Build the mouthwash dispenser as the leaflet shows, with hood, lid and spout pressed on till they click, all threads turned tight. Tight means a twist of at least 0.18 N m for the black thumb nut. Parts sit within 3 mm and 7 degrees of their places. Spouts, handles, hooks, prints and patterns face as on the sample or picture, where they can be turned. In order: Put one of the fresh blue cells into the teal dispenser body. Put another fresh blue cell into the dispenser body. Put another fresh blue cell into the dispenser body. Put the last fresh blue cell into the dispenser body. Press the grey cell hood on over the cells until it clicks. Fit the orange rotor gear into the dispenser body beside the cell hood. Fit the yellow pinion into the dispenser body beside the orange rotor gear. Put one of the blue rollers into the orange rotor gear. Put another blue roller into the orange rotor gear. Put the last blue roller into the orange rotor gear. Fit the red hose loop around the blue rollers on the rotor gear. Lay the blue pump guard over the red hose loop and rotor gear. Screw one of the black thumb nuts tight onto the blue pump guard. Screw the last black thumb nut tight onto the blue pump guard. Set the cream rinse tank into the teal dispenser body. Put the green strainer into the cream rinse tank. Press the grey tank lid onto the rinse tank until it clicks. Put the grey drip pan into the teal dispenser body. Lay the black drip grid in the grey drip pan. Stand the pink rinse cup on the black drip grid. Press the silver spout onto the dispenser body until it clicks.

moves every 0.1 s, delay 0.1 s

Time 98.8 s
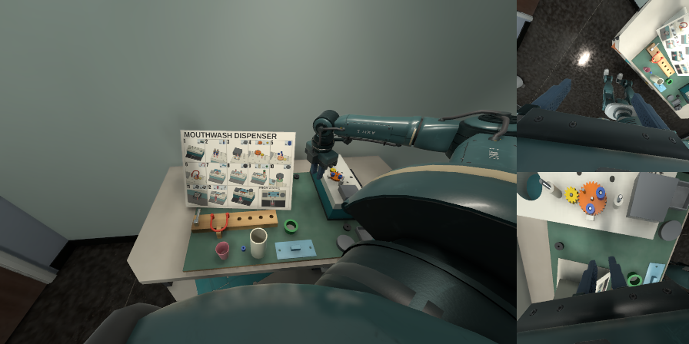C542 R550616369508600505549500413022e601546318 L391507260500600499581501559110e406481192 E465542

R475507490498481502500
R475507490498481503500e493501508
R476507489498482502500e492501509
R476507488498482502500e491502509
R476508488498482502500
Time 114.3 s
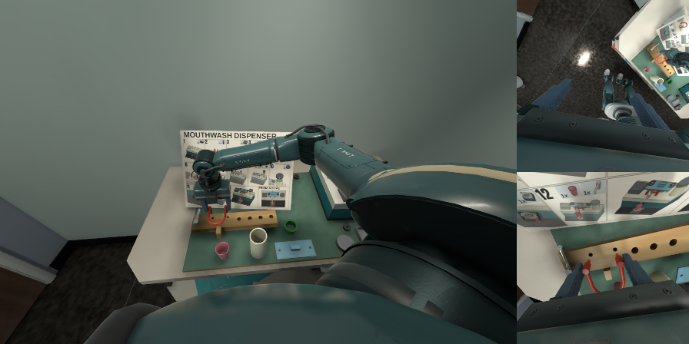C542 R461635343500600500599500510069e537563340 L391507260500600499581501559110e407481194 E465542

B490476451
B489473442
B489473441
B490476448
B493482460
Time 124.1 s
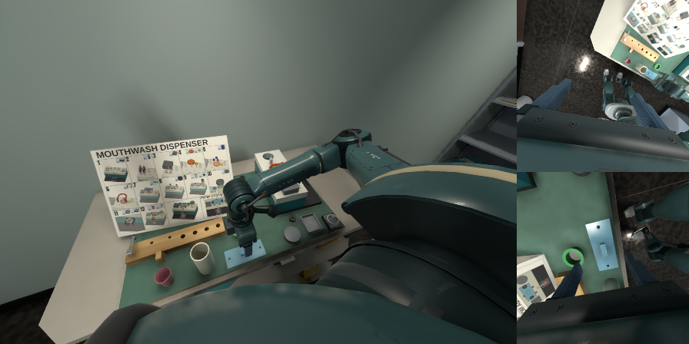C542 R487634312500600500536501407078e557565339 L391507260500600499581501559110e406481192 E465542

hold
hold
R500506501500500500460
R501511501500500500460
R501513500499499500460
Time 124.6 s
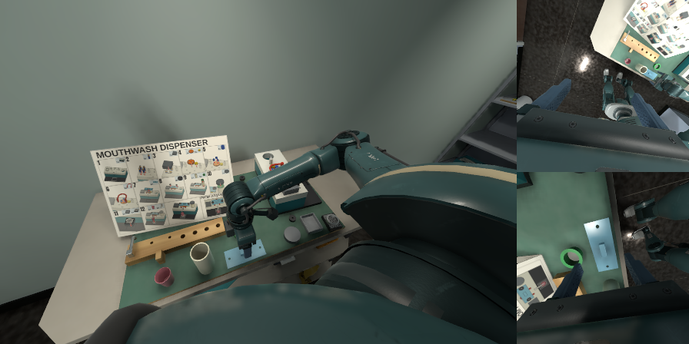C542 R487636312500600500535501407072e557566339 L391507260500600499581501559110e406481192 E465542

R500512500500499500460
R500512500500500500463
R500512500
R500512500
R500512500
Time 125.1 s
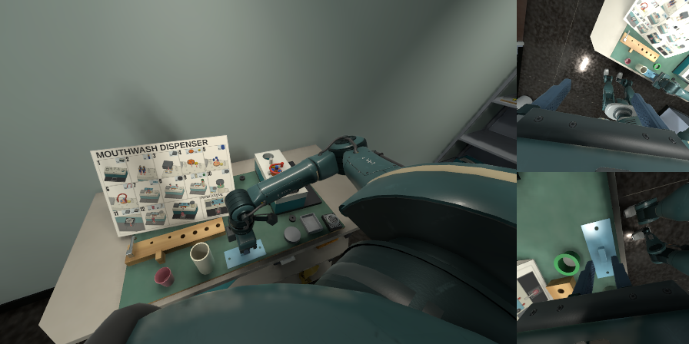C542 R487643312500600500536500407022e556569338 L391507260500600499581501559110e406481192 E465542

R500513500
R500513500
R500512500
R500512500
R500512500
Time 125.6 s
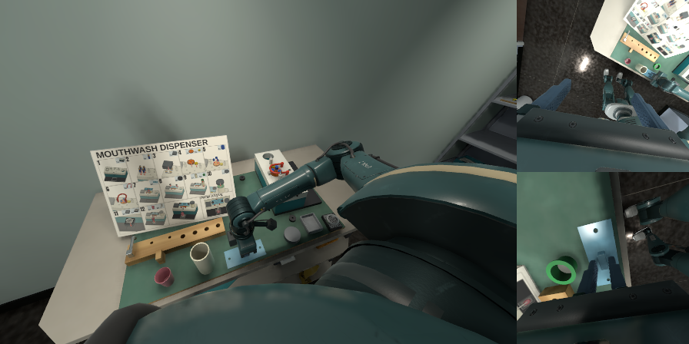C542 R488650312500600500536500407021e556572337 L391507260500600499581501559110e406481192 E465542

R500510500
R500506500
hold
hold
hold
R500500500500500500479
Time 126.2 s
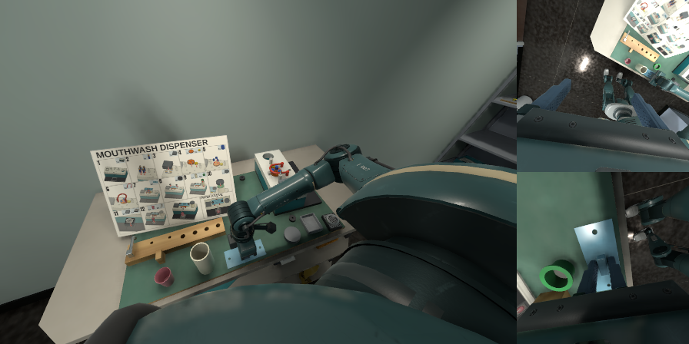C542 R487653312500600500536500407021e555574336 L391507260500600499581501559110e406481192 E465542

hold
hold
hold
R501493502
R501480504500498500500
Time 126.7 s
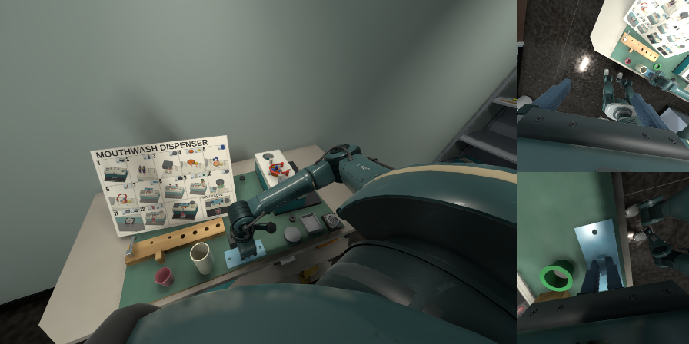C542 R488652312500600500536500407013e555573336 L391507260500600499581501559110e406481192 E465542

R504468511500494500500
R508461521500488500500
R511461528500484500500
R511463532500482500500e519470503
R512467532500482499500
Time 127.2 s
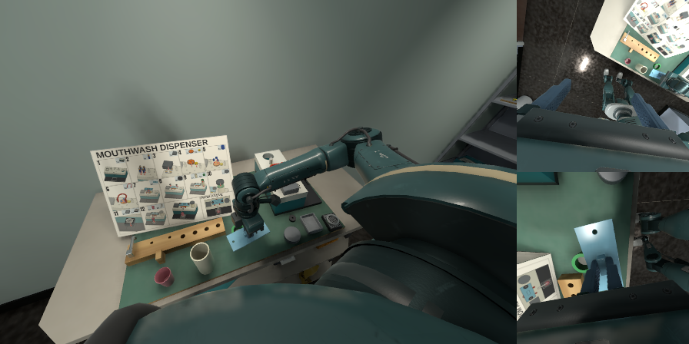C542 R492632324499600500557500418013e564560339 L391507260500600499581501559110e406481192 E465542

R513469533500481499500
R513470533500481500500
R513472533500482500500
R512475532500482500500
R512478533500481500500
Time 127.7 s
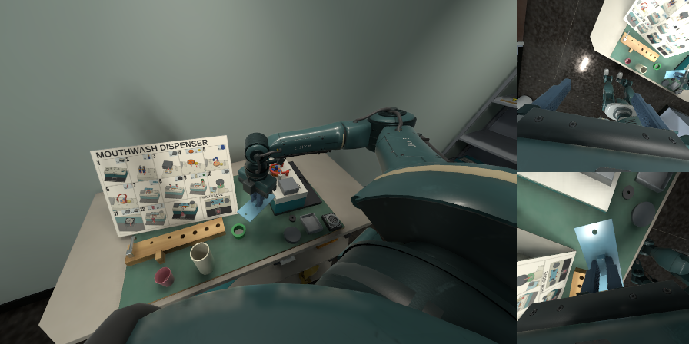C542 R499616342500600500582500442013e573550337 L391507260500600499581501559110e406481192 E465542

R512481533500481500500
R513482533501481500500
R512486532501481500500
R513491532500481500500
R513495532500481500500
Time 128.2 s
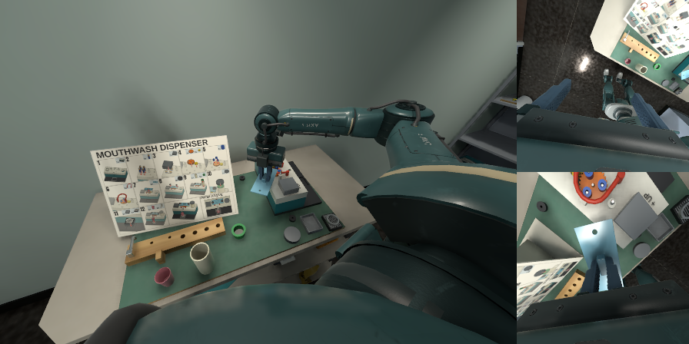C542 R504608359499600500596501472013e576547336 L391507260500600499581501559110e406481192 E465542

R513499533500481500500
R512502532501482500500
R512503532501482500500
R513503533501481500500
R513503532500481500500
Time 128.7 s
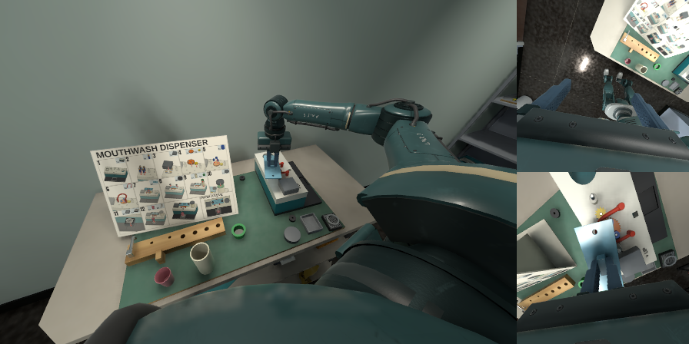C542 R512608379499600500599501511013e575548337 L391507260500600499581501559110e406481192 E465542

R511506528500483499500
R508510520501488499500
R504509512501493500500
R502504505
R501501501500499500500
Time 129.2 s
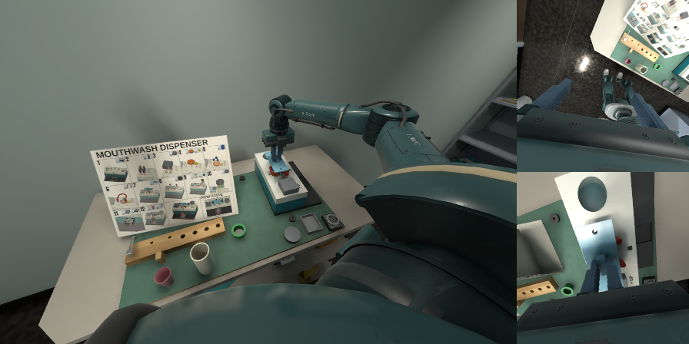C542 R515612388499600500595501530013e571549338 L391507260500600499581501559110e406481192 E465542

hold
hold
R499502500
R499504500
R500507499
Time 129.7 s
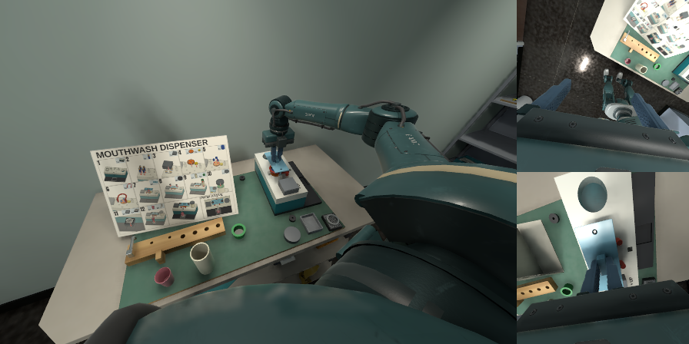C542 R515613389500600500595501530013e571549338 L391507260500600499581501559110e406481192 E465542

R500508499
R500505500
hold
hold
R500507500
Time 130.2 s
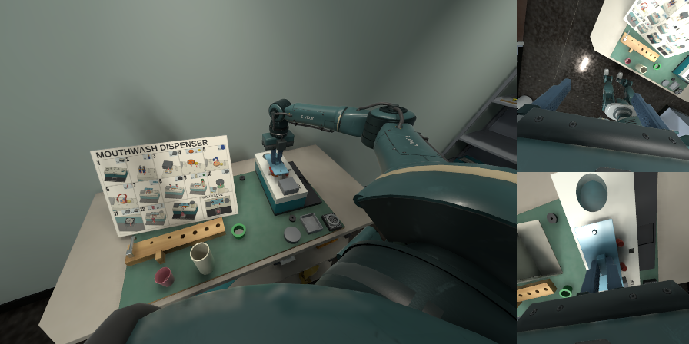C542 R515615388500600500595501530013e571550338 L391507260500600499581501559110e406481192 E465542

R500513500e499501500
R500510500
hold
hold
R500501500500500500510
R500501500500500500508
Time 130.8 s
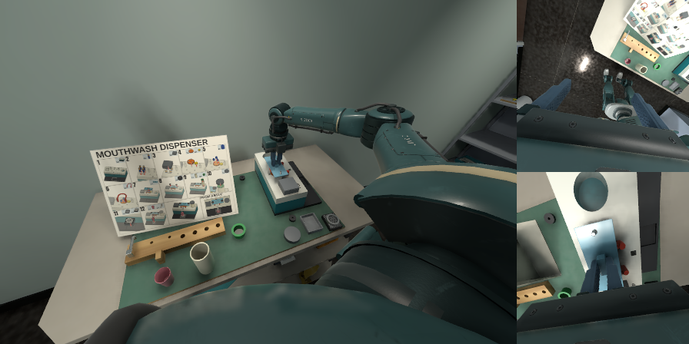C542 R515618388499600500595501530013e570550338 L391507260500600499581501559110e406480192 E465542

hold
hold
R500493499
R500481499
R504477489502501500500
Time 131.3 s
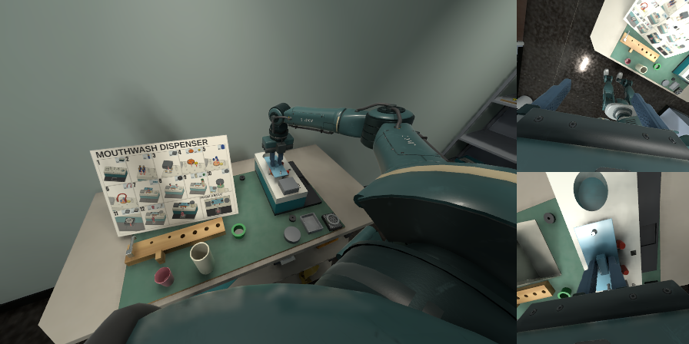C542 R515617388499600500595501530021e571550338 L391507260500600499581501559110e406480192 E465542

R510482473504502501500
R515490460505503502500
R517495455506504502500
R517501454506504501500
R516508455506504501500
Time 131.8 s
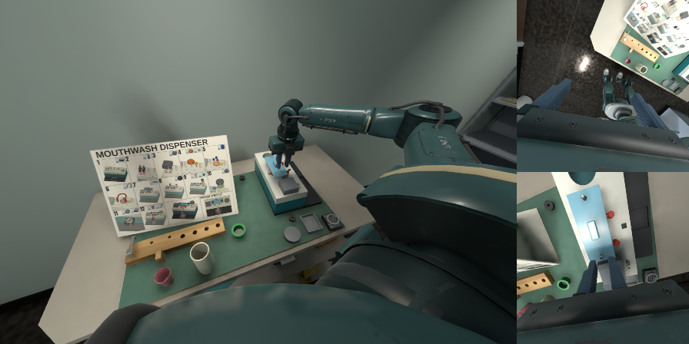C542 R521609373497600508597500526021e587546330 L391507260500600499581501559110e406481192 E465542

R516515457505504502500
R516520458505503502500
R513528465505503501500
R508538477503502500500
R504541488
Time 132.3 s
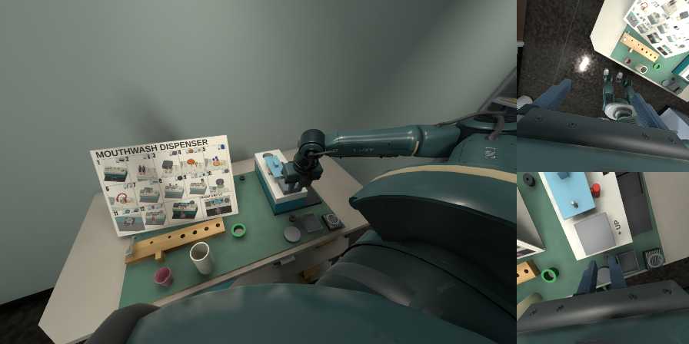C542 R531619350496598520598500519021e602546317 L391507260500600499581501559110e406480193 E465542

R502536495500500500500
R501525499
R500511500
hold
hold
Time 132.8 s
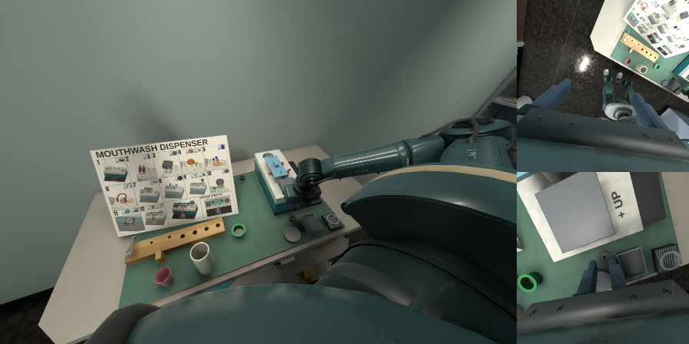C542 R532635347496598521598500518021e600548319 L391507260500600499581501559110e406480192 E465542

hold
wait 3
R500509500500500500514
R500519500
R500523500
R500524500e491506508
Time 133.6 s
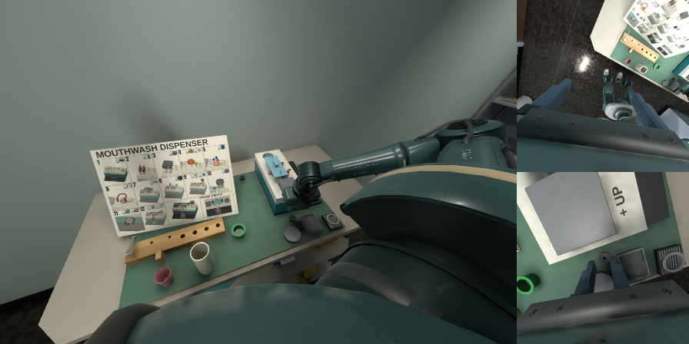C542 R532640347496598521598500518035e598551321 L391507260500600499581501559110e406480192 E465542

R500524500e490505509
R500522500
R500519500
R500514500
R501507500
